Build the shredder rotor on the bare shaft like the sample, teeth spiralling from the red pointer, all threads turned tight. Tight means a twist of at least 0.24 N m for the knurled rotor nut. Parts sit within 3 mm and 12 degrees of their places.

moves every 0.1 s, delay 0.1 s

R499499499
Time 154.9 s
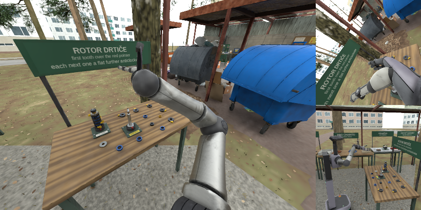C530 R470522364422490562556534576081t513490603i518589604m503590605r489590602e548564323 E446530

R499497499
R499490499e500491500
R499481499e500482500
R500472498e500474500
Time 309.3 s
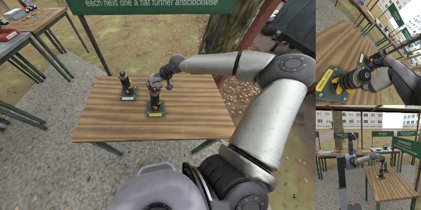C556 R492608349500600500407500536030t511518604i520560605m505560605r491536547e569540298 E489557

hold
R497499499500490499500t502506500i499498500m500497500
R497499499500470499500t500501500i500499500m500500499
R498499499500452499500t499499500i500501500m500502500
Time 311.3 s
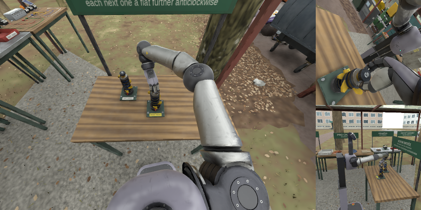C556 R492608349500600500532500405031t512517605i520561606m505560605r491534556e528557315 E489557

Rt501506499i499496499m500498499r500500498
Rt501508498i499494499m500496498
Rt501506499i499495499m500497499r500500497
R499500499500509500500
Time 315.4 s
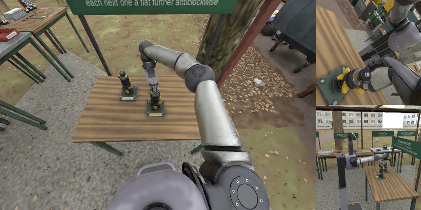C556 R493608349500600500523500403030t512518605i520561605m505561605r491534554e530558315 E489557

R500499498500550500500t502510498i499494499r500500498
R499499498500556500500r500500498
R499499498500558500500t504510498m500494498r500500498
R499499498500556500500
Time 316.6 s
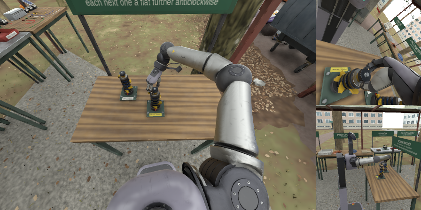C556 R492608349500600500425500434028t510518604i520559605m505559605r491535547e555555311 E489557

R500499498500534500500t508520495r500501499
R499499497500537500500m500493498r500501500
R499498497500536500500
R499498497500534500500
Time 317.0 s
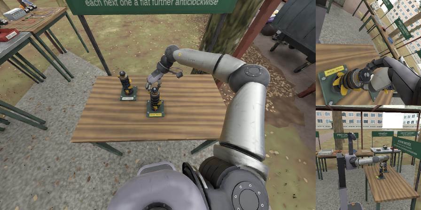C556 R492608349500600500407500464028t509519604i520559605m505559605r491536547e562553308 E489557

R498498498500524500500t511520495
hold
R498499498500505500500
Rt513520495
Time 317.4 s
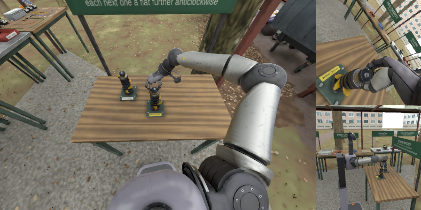C556 R492608349500600500401500489028t508519604i520559605m505559605r491536547e567550304 E489557

hold
R498498497500501500500t514523493i498490498m499491497
R498498497500507500500t514532488i498485496m499486495
R498499497500515500500t514533487
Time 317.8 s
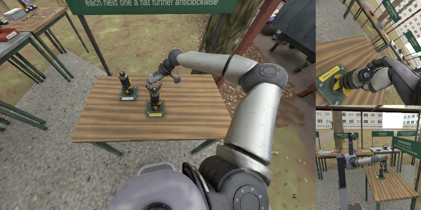C556 R492608349500600500400500491027t509519604i520559605m504558605r491536547e568550304 E489557

R498499497500520500500t514533486i498485495
R498499497500521500500i497484495
R498498497500521500500
R497498497500520500500
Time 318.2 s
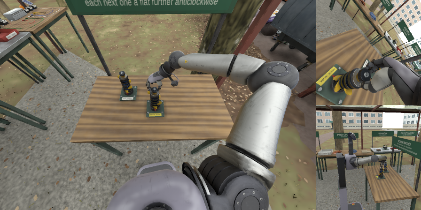C556 R492608349500600500401500515026t509519604i520559605m504557605r491536547e569546301 E489557

R497498497500519499500
R497498497500517499500
R497498497501513500500
hold
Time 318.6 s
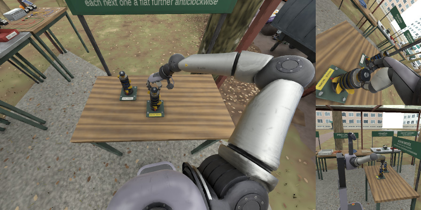C556 R492608349500600500406500534026t509519604i520559605m504557605r491536547e569540299 E489557

Rt516533486
hold
hold
R498499498500500500500
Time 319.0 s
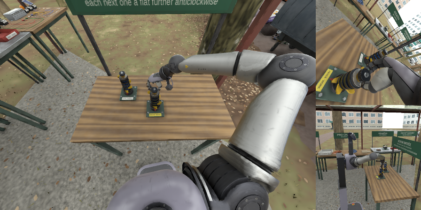C556 R492608349500600500407499536026t509519604i520559605m504557605r491536547e569540298 E489557

hold
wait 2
Rt511523493i498489497m500492497
Rt503505499i499497499m500498499
Rt500499500i500501500m500501500
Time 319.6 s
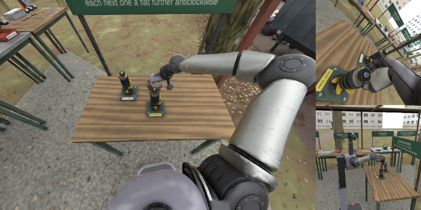C556 R492608349499600500406499535027t509519604i520559605m504558605r491536547e569540299 E489557

Rt501498500i500502500m500502500
Rt502497500i500504500m500503500
Rt502495500i500506500m500505500r500500501
Rt504489500i500510500m501512500r500499504
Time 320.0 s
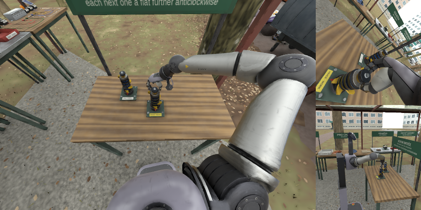C556 R492608349499600500407499535034t509515604i520562605m504561605r491536547e569540299 E489557

Rt503492500i500507500m501509500r500499504
Rt502496500r500499505
Rt501500500m501501500r500499504
R500496499r500499504
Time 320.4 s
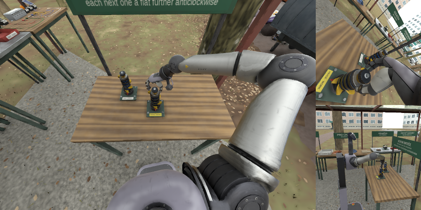C556 R492608349499600500407499536051t512507604i520570605m505570605r491535551e569540299 E489557

R501486500
R504474499t500495500i500506500m500506500
R511464497t500487500i500514500m500514500
R522460493t501483499i500517499m500518500
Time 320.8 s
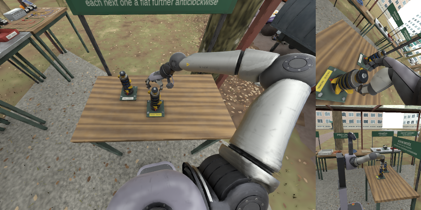C556 R493603349499600500407499536056t512505604i520574605m505574605r491534555e571538296 E489557

R539462488
R554467483
R563475480m500502500
R562481480
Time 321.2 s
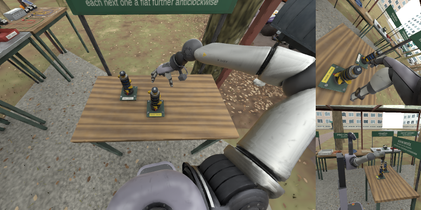C556 R505591346499600501407499536081t513490603i520588604m505589605r491534555e581539288 E489557

R551488483
R536493488
R519497494
hold
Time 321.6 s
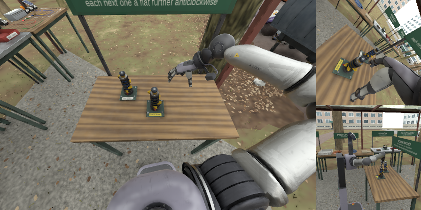C556 R525586340499600501407499536081t513489603i520588604m505590605r491534555e593548276 E489557

R501499499
hold
hold
hold
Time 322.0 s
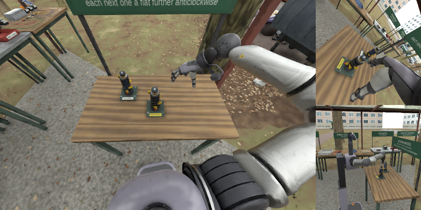C556 R526586340499600500407499536081t513489603i520588604m505590605r491534555e594548276 E489557

R499500500
hold
hold
hold
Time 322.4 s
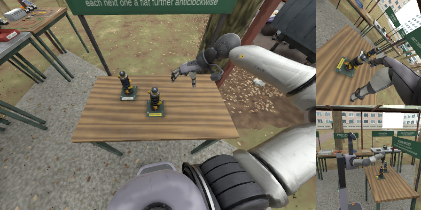C556 R526586340499600500407499536081t513489603i520588604m505590605r491534555e594548276 E489557

hold
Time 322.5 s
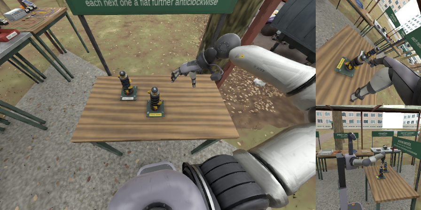C556 R526586340499600500407499536081t513489603i520588604m505590605r491534555e594548276 E489557

hold
hold
hold
hold
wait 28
done
